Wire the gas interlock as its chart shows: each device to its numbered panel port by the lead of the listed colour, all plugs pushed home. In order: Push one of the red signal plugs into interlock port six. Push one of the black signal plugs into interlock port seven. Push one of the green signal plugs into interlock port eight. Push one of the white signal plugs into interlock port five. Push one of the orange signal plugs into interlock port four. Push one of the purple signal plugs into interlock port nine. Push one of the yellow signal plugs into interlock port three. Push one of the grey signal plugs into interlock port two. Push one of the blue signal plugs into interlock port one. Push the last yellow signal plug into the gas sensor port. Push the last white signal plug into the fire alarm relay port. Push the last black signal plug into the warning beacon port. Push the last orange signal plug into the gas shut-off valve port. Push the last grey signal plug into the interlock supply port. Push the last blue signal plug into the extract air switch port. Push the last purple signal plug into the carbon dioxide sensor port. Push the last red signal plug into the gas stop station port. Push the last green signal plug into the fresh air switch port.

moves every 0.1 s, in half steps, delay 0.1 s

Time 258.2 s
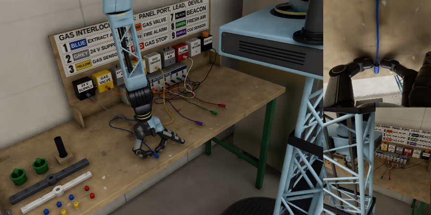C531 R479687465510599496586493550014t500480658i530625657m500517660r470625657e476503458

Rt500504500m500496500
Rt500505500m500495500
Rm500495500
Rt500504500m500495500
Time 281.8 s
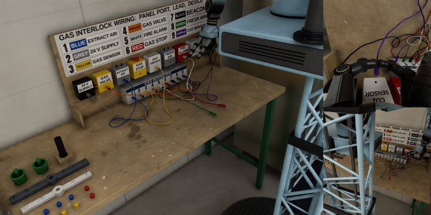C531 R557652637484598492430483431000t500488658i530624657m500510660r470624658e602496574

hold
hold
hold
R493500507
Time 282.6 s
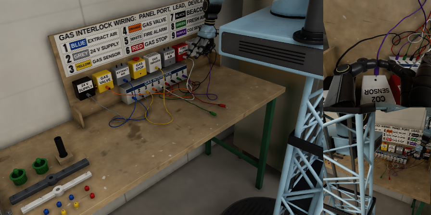C531 R554652640485598492430483430000t500488658i530624657m500510660r470624658e600498575

R482506516
R487506510
R493504507
R495504505
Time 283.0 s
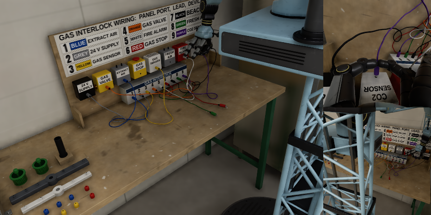C531 R551653643485598491430483430000t500488658i530624657m500510660r470624658e597502576

R495504505
R494502503
R498498502
R498496502
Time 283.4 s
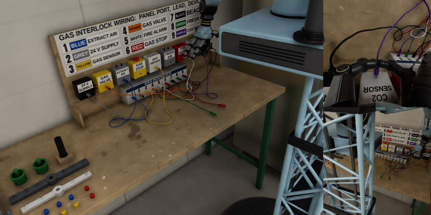C531 R550654644485598492430483430000t500488658i530625657m500510660r470624658e596504576

hold
hold
hold
hold
R498500502
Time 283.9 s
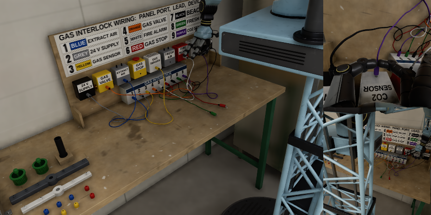C531 R550654644485598492430483430000t500488658i530625657m500510660r470624658e596504576

R496500502
R496494500
R496486500
R496482500
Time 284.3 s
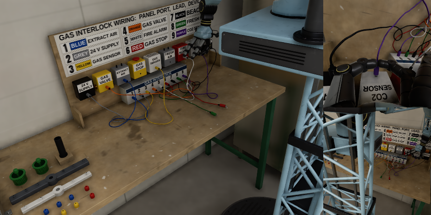C531 R550654644485598492430483430000t500488658i530625657m500510660r470624658e596504576

R494484501i500504496r500503498
R494488503
R493492507
R491496509r500501499
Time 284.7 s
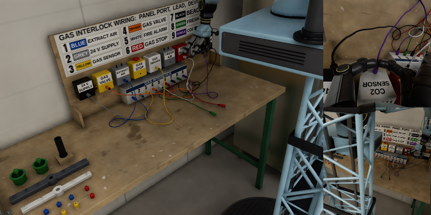C531 R549651644485598491430483430000t500488658i530626656m500510660r470626656e596502575

R489496511r500503497
R488496514
R488496514r500502498
hold
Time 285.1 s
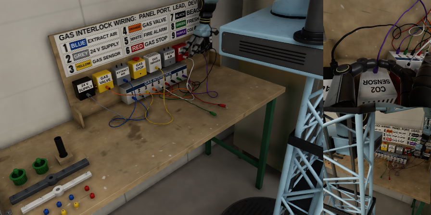C531 R548651645485598491430483430000t500488659i530626655m500510660r470627655e595503576

R491494511502500502500
hold
hold
hold
R497494504
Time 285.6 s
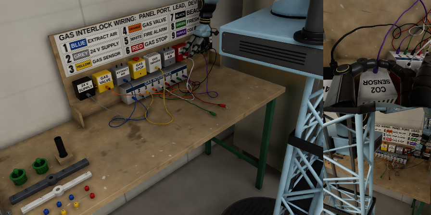C531 R548651645484598491430483430000t500488659i530626655m500510660r470627655e595503576

R500496498
R502496498
hold
R504498500
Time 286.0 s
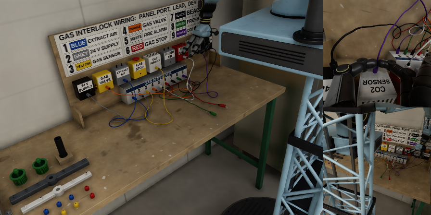C531 R548651645484598492430483430000t500488659i530626655m500510660r470627655e596502576

hold
Rt500499499i500499501m500501500r500498501
Rt500495499m500505500
Rt500492499m500509500r500499500
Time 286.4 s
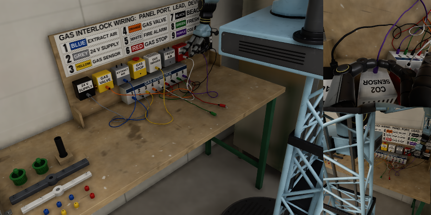C531 R549651645484598492430483430000t500487659i530626656m500510660r470624657e596502576

Rt500492499i500499501m500509500r500502498
Rt500496500m500504500r500503497
R498500498t500499500r500503497
Rm500499500
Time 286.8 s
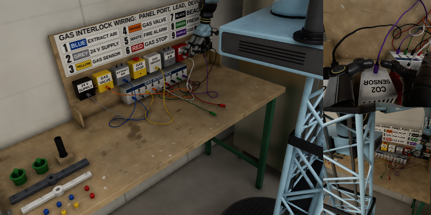C531 R549651645484598492430483430015t500480658i530625657m500518660r470620661e596502576

Rr500503497
Rr500506495
R498498500
R500496498
R506482487
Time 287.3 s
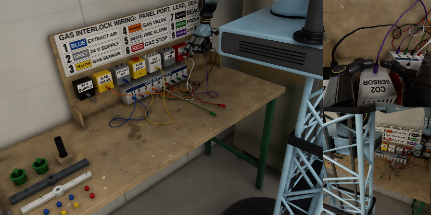C531 R549651645484598492430483430014t500480658i530625657m500517660r470621660e596502575

R515468476500504500500
R519456459500522500500
R519456441500542500500
R517462425502560498500
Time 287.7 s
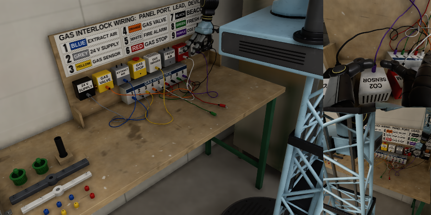C531 R551645640484598493426483435014t500480658i530625657m500517660r470624657e598493573

R518470415502572498500
R515482406500576498500
R516492401500578496500
R511504396500578496500
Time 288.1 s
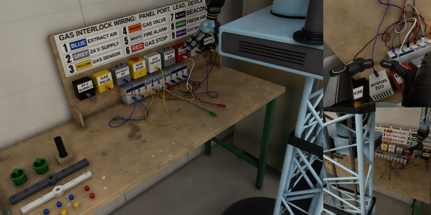C531 R555639623483599503404484478014t500480658i530625657m500517660r470624657e594472566

R507510390500578496500
R506518386500576496500
R504524387500576496500
R502532387498576496500
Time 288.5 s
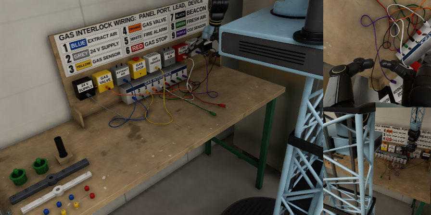C531 R557641600490599511407486535014t500480658i530625657m500517660r470624657e580462559

R503538389498576496500
R503542393498576496500e447524498
R504542397498576496500e463532507
R504544403496576497500e478540515
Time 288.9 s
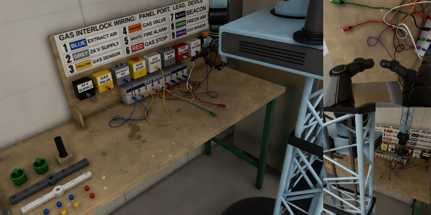C531 R559648577499599514441488580014t500480658i530625657m500517660r470624657e568464557

R505546411496576497500e493546523
R506546421496578498500e507552527
R508544431496576498500e522554532
R509538444496570498500e534552530
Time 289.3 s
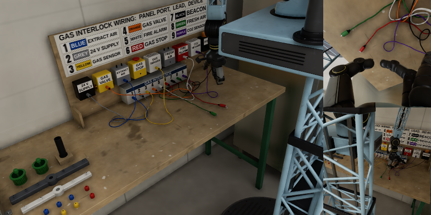C531 R560658558507599509495491599014t500480658i530625657m500517660r470624657e566474562

R509532461496562500500e540544527
R509524475498548500500e535534522
R506516485498534500500e528524515
R503510494498518500500e517512508
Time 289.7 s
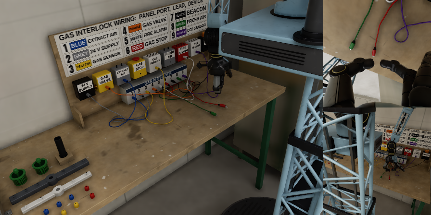C531 R563665548511599503542493590014t500480658i530625657m500517660r470624657e575484569

R502504500e506504503
hold
hold
R498514502500502500500
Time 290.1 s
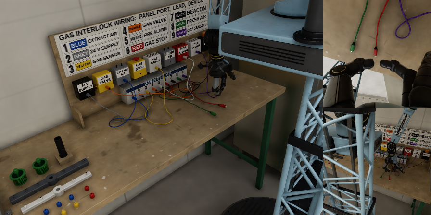C531 R563666548511599501547493588014t500480658i530625657m500517660r470624657e576485569

R496530502
R495550505502502502500
R495562505502502502500
R496566502500504500500
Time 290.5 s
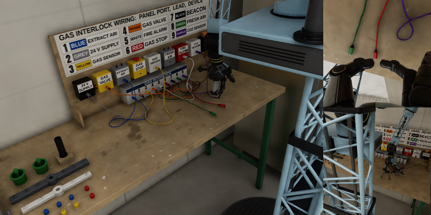C531 R562672548511599502548493587014t500480658i530625657m500517660r470624657e577492571

R496560500500504500500
R496546500
R500532500
R500518502
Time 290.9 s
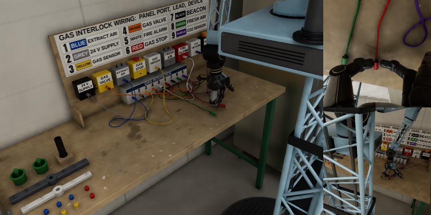C531 R561684549511599501550493586014t500480658i530625657m500517660r470624657e576505574

R500508500
R500502500
hold
hold
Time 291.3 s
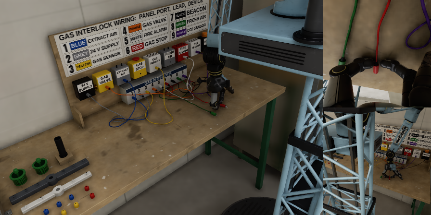C531 R561687549511599502550493586014t500481658i530625657m500517660r470624657e577507575

Rt500501500m500498500
Rt500505500m500495500
hold
Rm500495500
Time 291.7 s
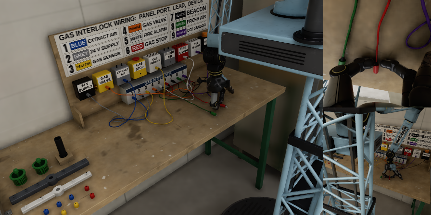C531 R561687549511599502550493586011t500481658i530625657m500516660r470624657e577507575

Rt500504500m500495500
Rm500495500
Rt500500499m500497498
Rt500504497i500497503m500491494r500497502
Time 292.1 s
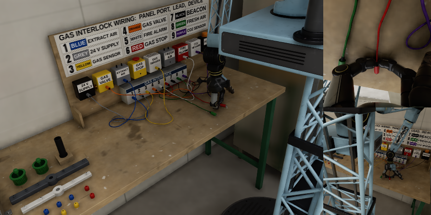C531 R561687549511599502550493586002t500486658i530625657m500511661r470624657e577507575

Rt500510494i500493506m500483489r500493506
Rt500512494i500491508m500481489r500492507
Rt500510495i500492507m500485492r500492506
Rt500506497i500492506m500490495r500492506
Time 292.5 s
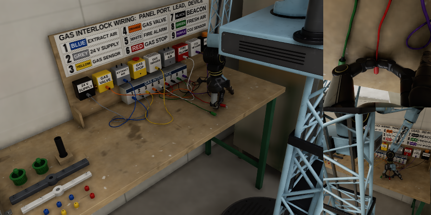C531 R561687549511599502550493586000t500486657i530619662m500509659r470619662e577508575

R500498500t500504498i500492505m500494497r500492506
R500494500t500503499i500497502m500496498r500493505
R500488500r500498501
R500478498i500499500r500504497
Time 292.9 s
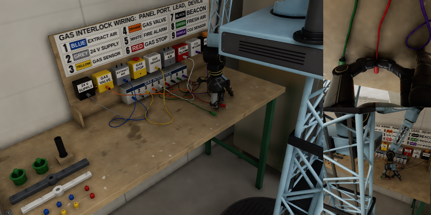C531 R561686549511599502550493586000t500486658i530610668m500509660r470610669e577507574

R500472498i500500499r500504497
R500468500i500500499r500501499
R500468500i500501500r500500499
R500474500r500499500
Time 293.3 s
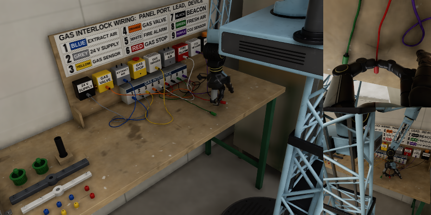C531 R561681549511599502550493586000t500486658i530610668m500509660r470612667e577501573

R500482500e508484497
Re506494499
Ri500502498r500499501
hold
